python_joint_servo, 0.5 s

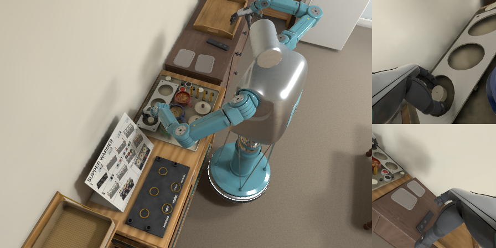R joints 83 109 -65 126 95 -61 9, 360 -443 338, 0 0 -100, 99 17 0, 96, tips 15 -12 123, 21 106 124, 4 106 125. L joints 58 44 -77 80 38 -43 48, 575 272 30, -1 0 -100, -100 8 1, 46, tips 15 -15 125, 24 -78 126, 6 -75 125. Torso joints 325. Base. Camera -125 1131 1579, 26 -50 -82, -86 -50 3
right.servo_j([1.449, 1.911, -1.140, 2.192, 1.663, -1.057, 0.163])
right.gripper.move(0.096)
right.move_thumb(0.015, -0.012, 0.123)
right.move_index(0.021, 0.106, 0.124)
right.move_middle(0.004, 0.106, 0.125)
left.servo_j([1.015, 0.772, -1.339, 1.402, 0.655, -0.754, 0.838])
left.gripper.move(0.046)
left.move_thumb(0.015, -0.015, 0.125)
left.move_index(0.024, -0.078, 0.126)
left.move_middle(0.006, -0.075, 0.125)
torso.move(0.325)
base.move(0.000, 0.000, 0.000)

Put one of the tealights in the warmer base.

left.servo_j([1.010, 0.768, -1.339, 1.396, 0.649, -0.748, 0.840])
left.gripper.move(0.029)
left.move_thumb(0.016, -0.023, 0.125)
left.move_index(0.023, -0.067, 0.126)
left.move_middle(0.006, -0.066, 0.126)
